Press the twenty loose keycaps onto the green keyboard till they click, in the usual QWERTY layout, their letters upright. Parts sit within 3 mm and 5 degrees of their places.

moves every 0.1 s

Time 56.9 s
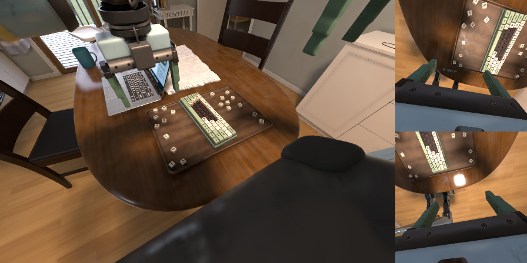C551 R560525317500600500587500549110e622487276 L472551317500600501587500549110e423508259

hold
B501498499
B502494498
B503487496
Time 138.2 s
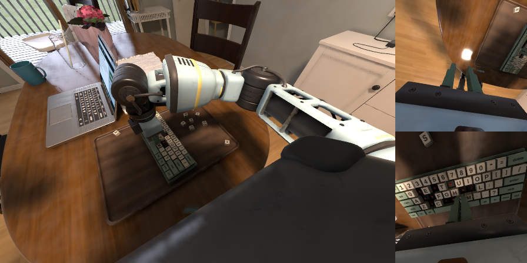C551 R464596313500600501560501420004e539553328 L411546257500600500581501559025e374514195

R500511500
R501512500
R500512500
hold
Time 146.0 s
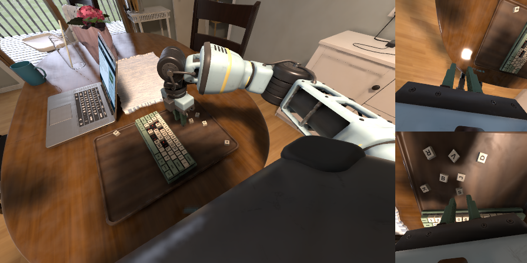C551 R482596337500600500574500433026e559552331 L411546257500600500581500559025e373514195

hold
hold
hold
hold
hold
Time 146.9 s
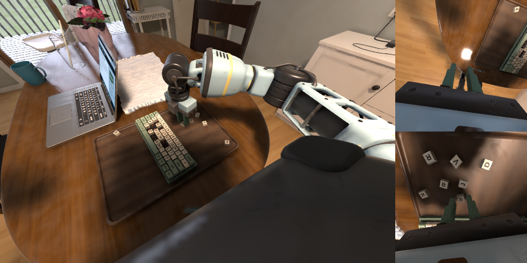C551 R484601340500600501576501435026e561554331 L411546257500600500581500559025e373514195

R500507500
hold
hold
R500499500500500500487
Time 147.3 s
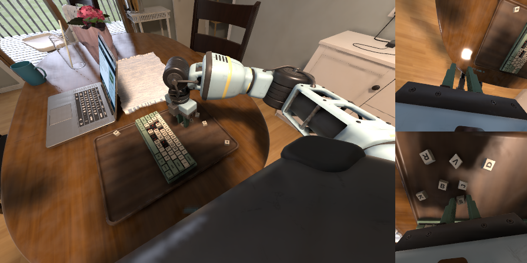C551 R484603340500600501576501435026e561555331 L411546257500600500581500559025e373514195

hold
R500500500
hold
hold
R500500500500500500493
R500500500500500500504
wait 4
R500484500
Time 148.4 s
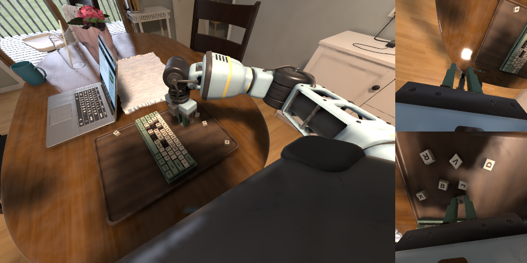C551 R484603340499600501576501435017e562555331 L411546257500600500581500559025e373514195

R497469500500501500500e496482503
R484470497500503500500
R469483493499505500500
R452494490500510500500
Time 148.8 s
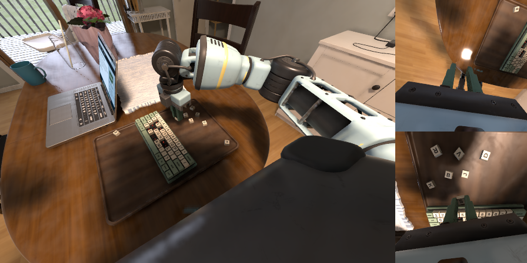C551 R478592338500600501574501432017e554549331 L411545257500600500581500559025e373514195

R443500488500514500500
R448504488500512500500
R460505491501509500500
R478504496501505500500
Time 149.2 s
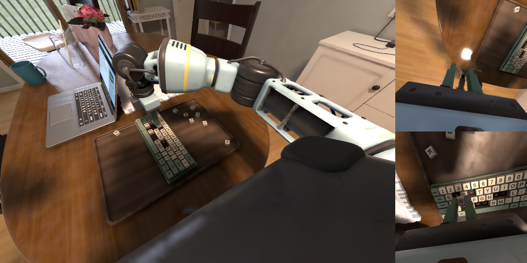C551 R457593334500600501561500421017e534548326 L411546257500600500581500559025e374514195

R493502499500502501500
hold
R501500500
hold
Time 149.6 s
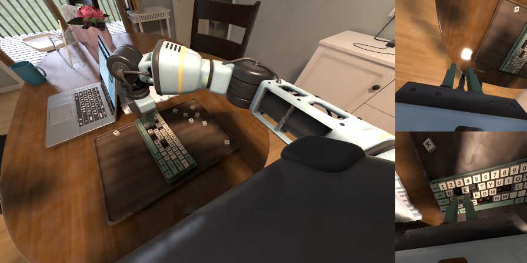C551 R455594333499600501560501420017e532548326 L411545257500600500581500558025e373514195

R500503500
R500506500
R500507500
R500504500500501500510
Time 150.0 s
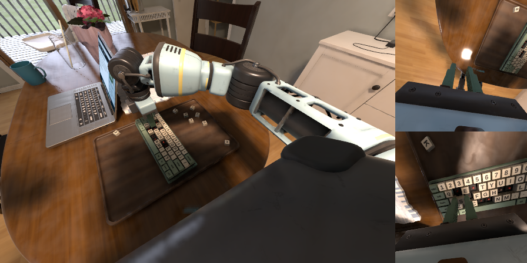C551 R455595333499600501560501420017e532549326 L411546257500600500581500559025e373514195

R500502500500501500505
R500501500
hold
hold
R500498500
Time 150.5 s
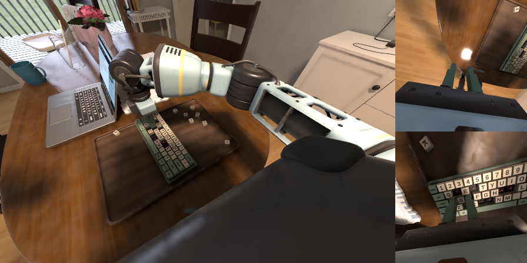C551 R455596333499600501559501419022e532550326 L411546257500600500581500559025e373514195

R500496500
R500496500
hold
hold
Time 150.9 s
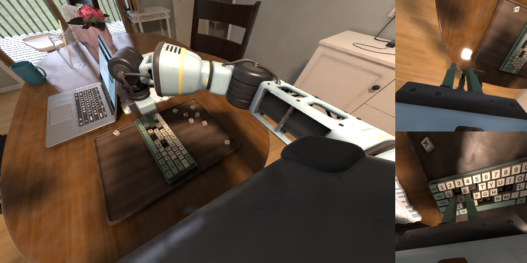C551 R455595333499600501559501419022e532549326 L411546257500600500581500559025e373514195

hold
R500500500500500500485
hold
hold
hold
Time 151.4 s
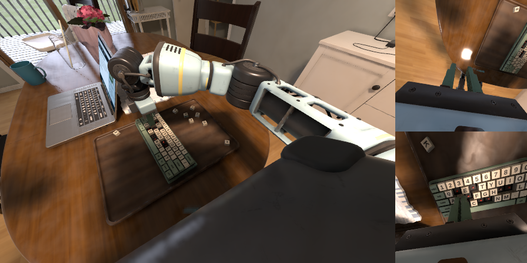C551 R455595333499600501559501419004e532549326 L411546257500600500581500559025e373514195

R500502500
R500505500
R500508500
R500511500
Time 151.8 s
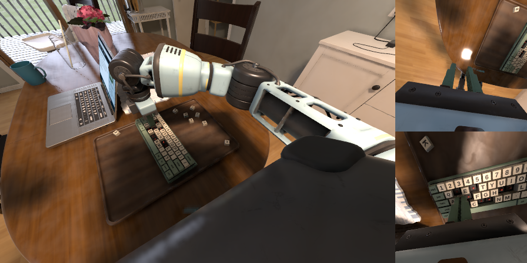C551 R455596333499600501559501419004e532549326 L411545257500600500581500559025e373514195

R500513500
hold
hold
R500502500500500499522
R503492502
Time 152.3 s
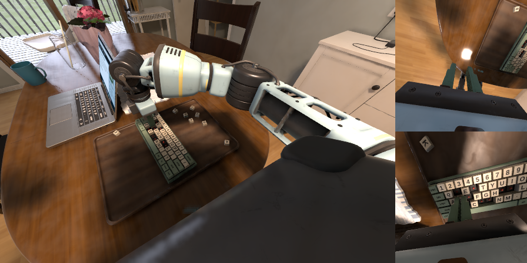C551 R455596333499600501559502419004e532550326 L411546257500600500581500559025e373514195

R516489509499503500500
R533490519500508500500
R551499531500514500500
R561505537500517500500
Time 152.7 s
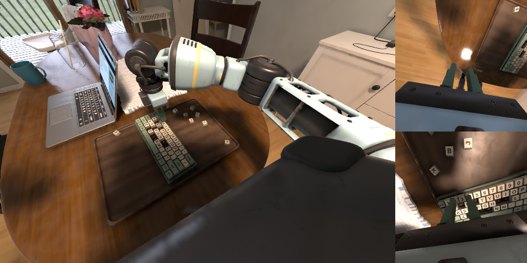C551 R467593341500600501550501413026e544549330 L411545257500600500581500559025e373514195

R557510534499516500500
R542511525500512500500
R522508513500507500500
R507503504
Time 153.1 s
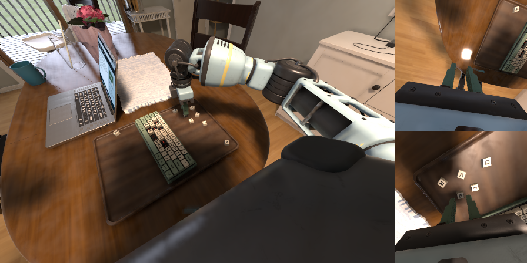C551 R485597352499600501533501406026e560551331 L411545257500600500581500559025e373514195

hold
hold
R500507500
R500513501
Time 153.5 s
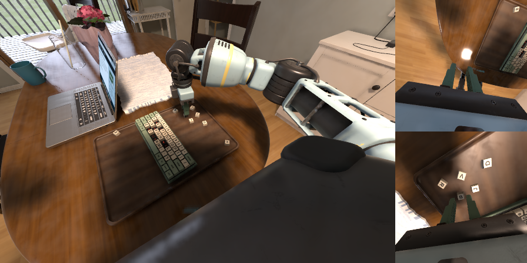C551 R486598352499600501533501406026e561551331 L411545257500600500581500559025e373514195

R500514501500501499500
R499511500
R500506499500500500500
hold
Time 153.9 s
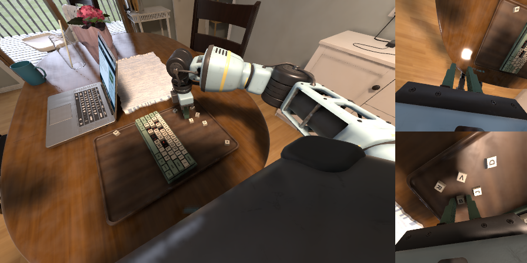C551 R486603352500600501532501405026e560554331 L411546257500600500581500559025e374514195

R500500500
R500500500500500500487
hold
R500500500
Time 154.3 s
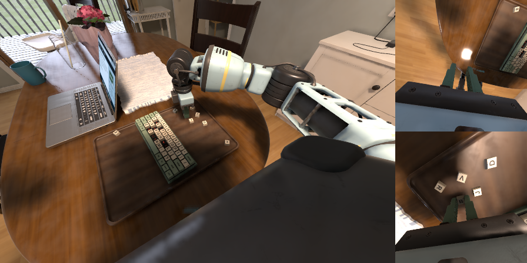C551 R486603352500600501532501405017e561553331 L411546257500600500581500558025e373514195

hold
hold
R500500500500500500493
R500500500500500500504
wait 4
R500489500
R499477498
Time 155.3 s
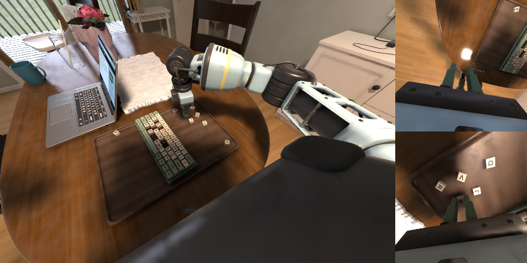C551 R486600352500600501532501405017e560553331 L411546257500600500581500559025e373514195

R491472489500496500500
R482477477500492500500
R471487462500490500500
R464496451500488500500
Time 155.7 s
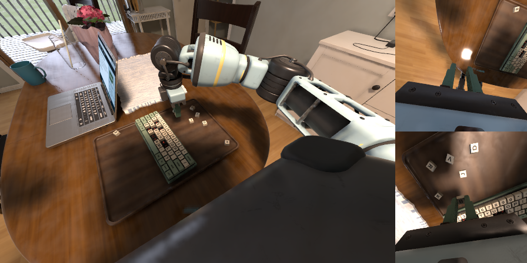C551 R477592340500600501543501410017e555549331 L411545257500600500581500559025e373514195

R461501445500487500500
R462502446499487500500
R468504456499489500500
R477505469500493500500
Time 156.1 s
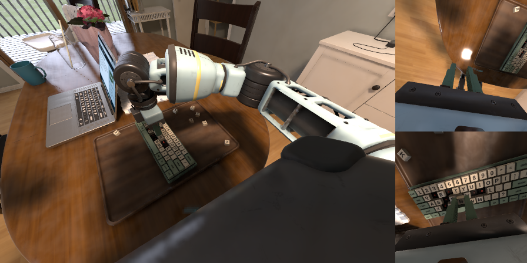C551 R464593321500600501557500418017e540550328 L411546257500600500581500559025e374514195

R489504484500497501500
hold
R500500500
hold
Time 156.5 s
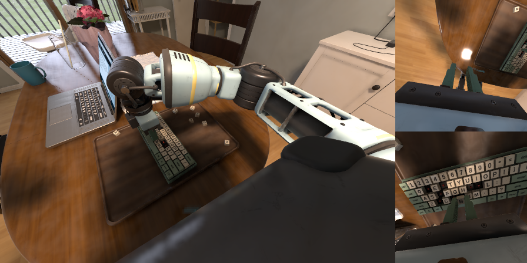C551 R461594317499600501559501419017e537551327 L411545257500600500581500559025e373514195

hold
hold
R500503501
R500505501
R500506500
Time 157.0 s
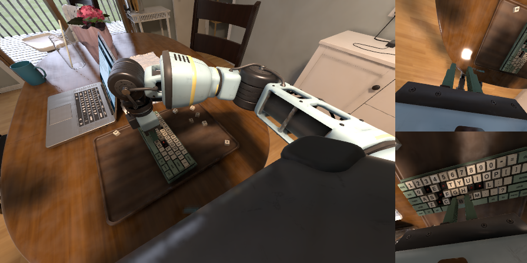C551 R461595317499600501559501419017e537552327 L411546257500600500581500559025e373514195

R500505500500499499510
R501503500500499499505
R500501500500500500500
R500500500
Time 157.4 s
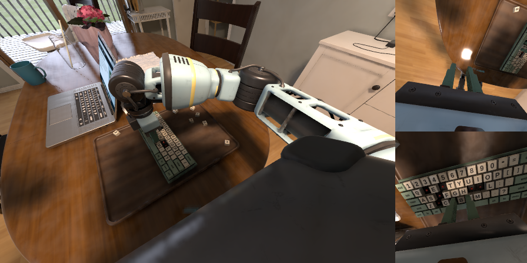C551 R461596317500600501560501420022e537552327 L411545257500600500581500559025e373514195

hold
R500498500
R500496500
R500496500
hold
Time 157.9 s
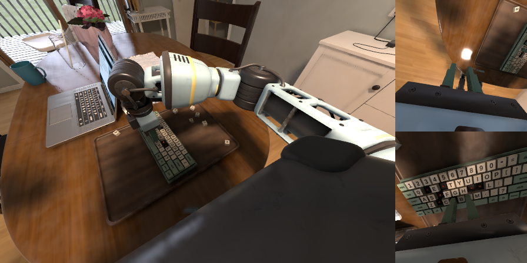C551 R461595317500600501560501420022e537552327 L411546257500600500581500559025e373514195

hold
hold
R500500500500500500485
hold
hold
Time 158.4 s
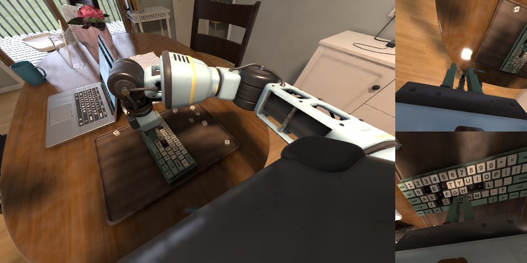C551 R461595317500600501560501420004e537552327 L411546257500600500581500559025e373514195

hold
R500502500
R501505500
R501509500
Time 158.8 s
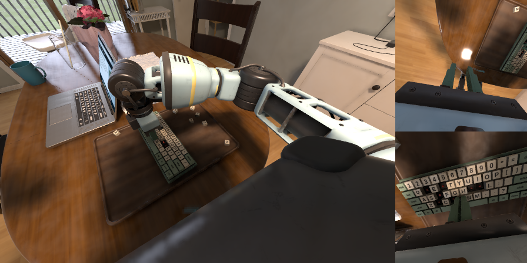C551 R461596317500600501560501420004e537552327 L411546257500600500581500559025e373514195

R500512500
R500514500
R501514500
hold
hold
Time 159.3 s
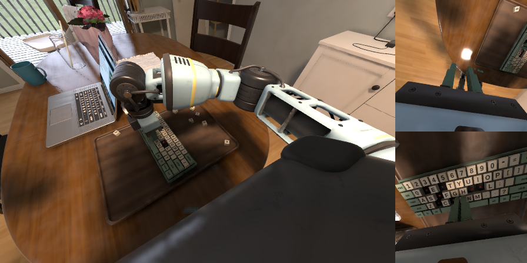C551 R461596317499600501560501420004e537553328 L411546257500600500581500558025e373514195

R501502500500500499522
R502492501
R510488508500502500500
R521490518500504501500
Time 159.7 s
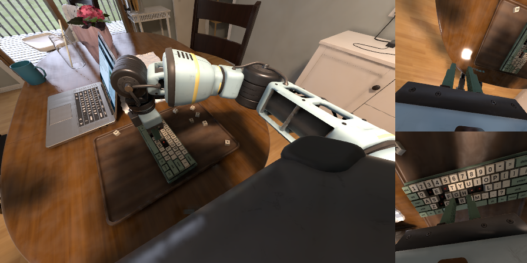C551 R464593319500600501558501419026e539551328 L411546257500600500581500559025e374514195

R535496530500507500500
R544499538500510500500
R548502542500512500500
R548506541500512500500
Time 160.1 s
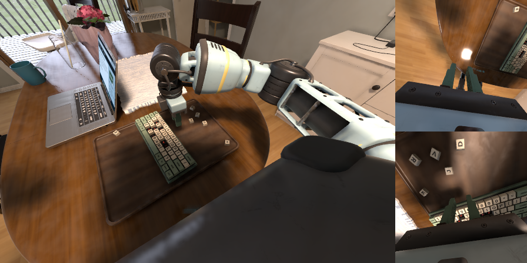C551 R482593335499600501545501411026e557551331 L411545257500600500581500559025e373514195

R539510533500510500500
R528512524500507499500
R514508512500504499500
hold
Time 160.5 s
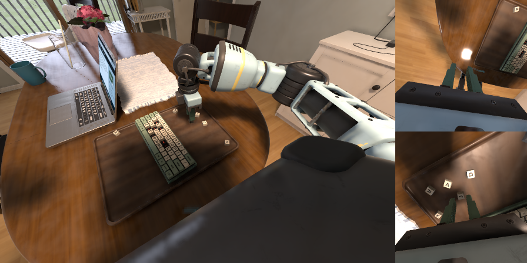C551 R492597344500600501537501407026e568552331 L411545257500600500581500559025e373514195

hold
R500500500
R500501500
R500507500
R500513500
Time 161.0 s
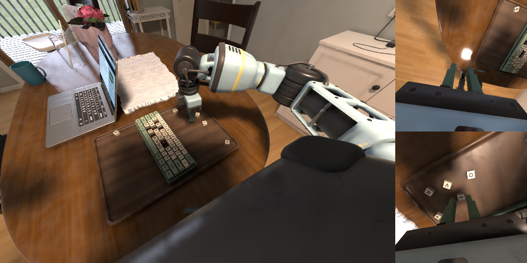C551 R492599344500600501537501407026e568553331 L411545257500600500581500559025e373514195

R500514500
R500511500e500500500
R500506500e501499500
hold
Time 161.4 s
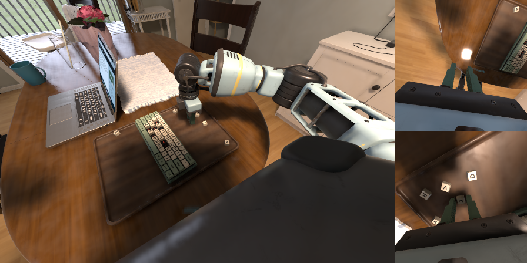C551 R492603344500600501537501407026e568554331 L411546257500600500581500558025e373514195

hold
R500500500500500500487
hold
hold
hold
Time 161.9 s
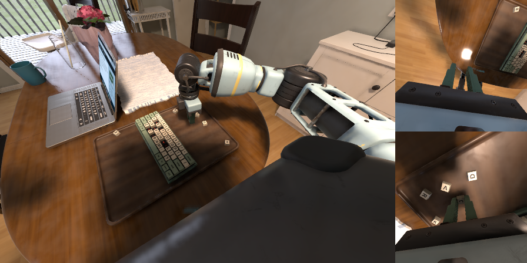C551 R492603344500600501537501407017e568554331 L411546257500600500581500559025e373514195

hold
R500500500500500500494
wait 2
R500489500
R499477499500502500500
R494473493500509500500
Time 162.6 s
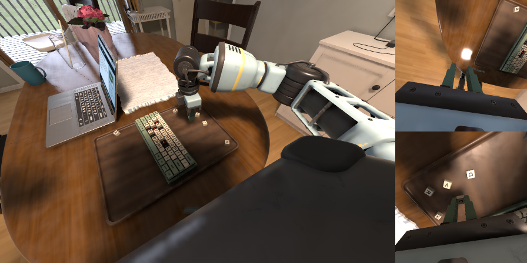C551 R492598344500600501536501407017e568552331 L411546257500600500581500559025e373514195

R488477484500517500500
R480486475500529500500
R475495468500539500500
R473501466500544500500
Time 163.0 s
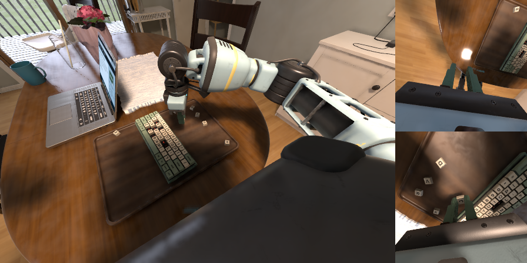C551 R483592332500600501488501401017e561551331 L411546257500600500581500559025e373514195

R472501465500545500500e474496499
R472501465500545500500e472492498
R474501466500543500500e473495497
R478504472500536500500e478502496
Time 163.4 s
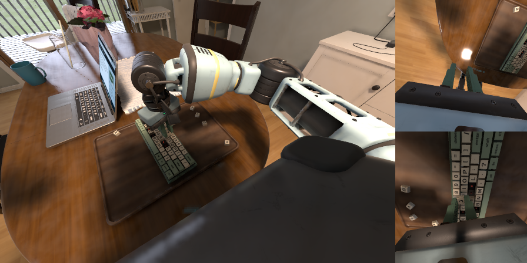C551 R472592318500600501432501427017e549549331 L411546257500600500581500559025e373514195

R484505480500526500500
R492503490500514501500
hold
R500500500
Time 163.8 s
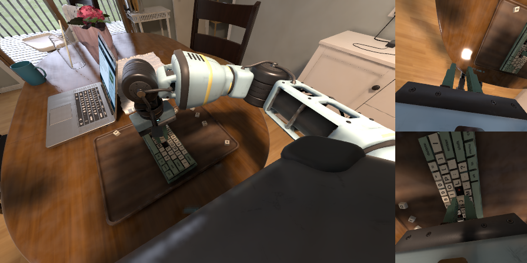C551 R469594314499600501420500440017e544551329 L411546257500600500581500558025e373514195

hold
hold
hold
R501503501
R501506501
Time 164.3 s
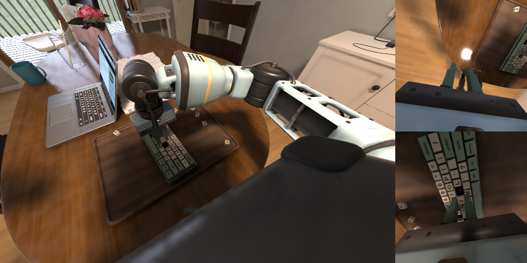C551 R469595314499600501420500440017e545551329 L411546257500600500581500559025e373514195

R501507500
R500505500500501500510
R500503500500501500506
hold
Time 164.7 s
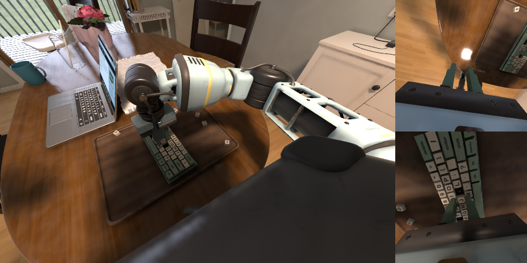C551 R469596314499600501419500441023e545552329 L411546257500600500581500559025e373514195

R500498500
R500496500
hold
hold
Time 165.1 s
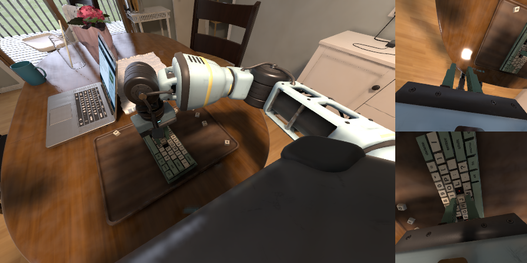C551 R469595314499600501419500441023e545552329 L411546257500600500581500559025e373514195

hold
R500500500500500500484
hold
hold
hold
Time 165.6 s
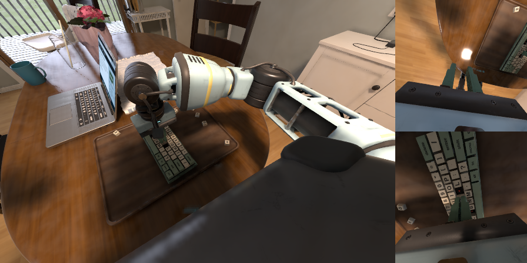C551 R469595314499600501419500441003e545552329 L411546257500600500581500559025e373514195

R500502500
R500505500
R500509500
R500512500
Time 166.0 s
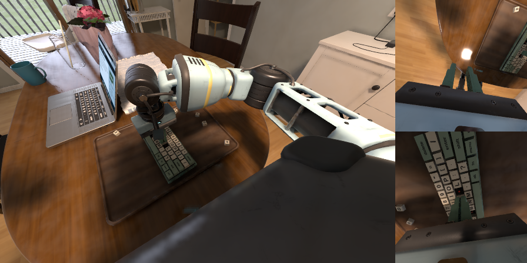C551 R469596314499600501419500441003e545552329 L411546257500600500581500559025e373514195

R500514500
R500514500
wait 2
R500502500500500499523
R500491503500499499500
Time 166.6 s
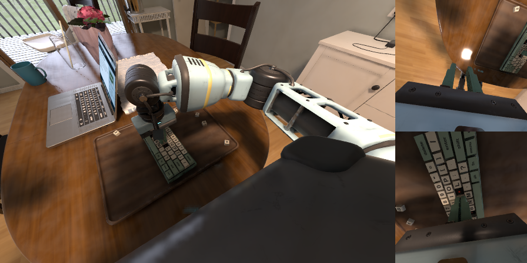C551 R469596314500600501419500441005e544552329 L411546257500600500581500559025e373514195

R501488515500496500500
R503490530500492501500
R506496549500489500500
R507499563500487500500
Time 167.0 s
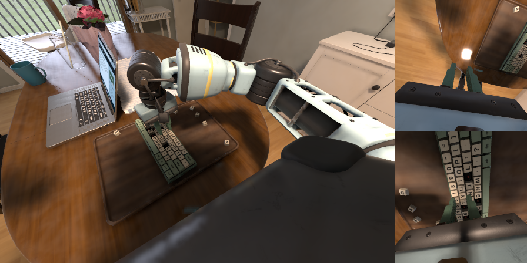C551 R470593326500600501426501433026e547549330 L411546257500600500581500559025e373514195

R508503570500486500500
R508506567500486500500
R507510555500489500500
R505512540501492501500
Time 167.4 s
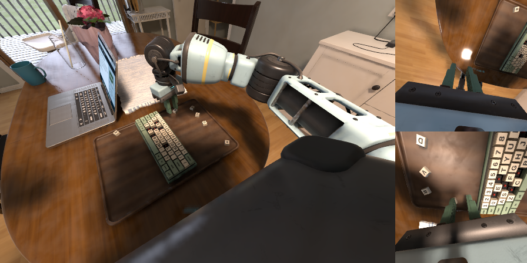C551 R473595353500600500440500420026e546548330 L411546257500600500581500559025e373514195

R502509521
R500504507501498500500
hold
hold
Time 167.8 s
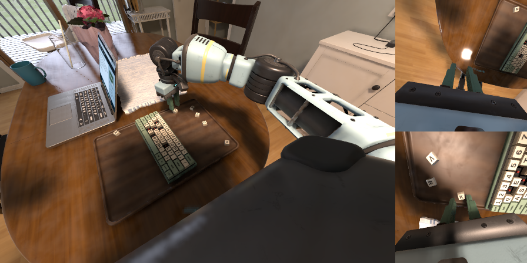C551 R473597359500600501444501417026e545548330 L411546257500600500581500559025e373514195

hold
hold
R500506499
R500512499
R500514500
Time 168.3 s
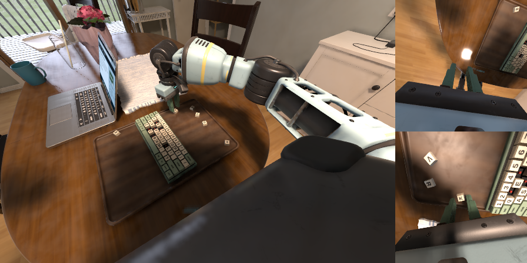C551 R473599359500600501444501417026e546549330 L411546257500600500581500559025e373514195

R500511501
R500507500
hold
hold
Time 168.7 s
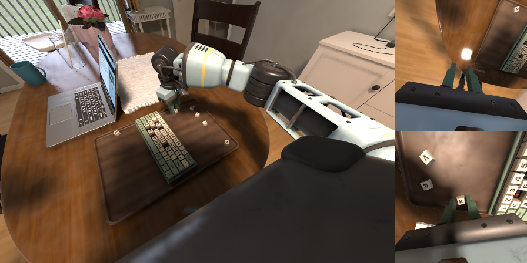C551 R473603359500600501444501417026e546551330 L411546257500600500581500559025e373514195

R500499500500501500487
hold
hold
hold
hold
R500500500500500500493
R500500500500500500504
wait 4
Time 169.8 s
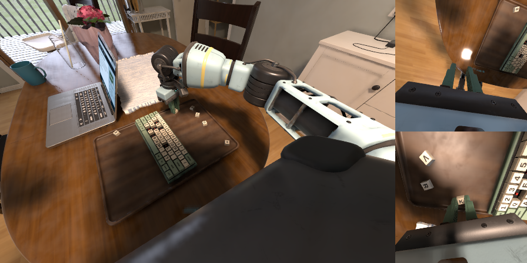C551 R473603359500600501443501418017e546551330 L411546257500600500581500559025e373514195

R500489500
R499477497500498500500
R499473484500487500500
R498478467499475500500
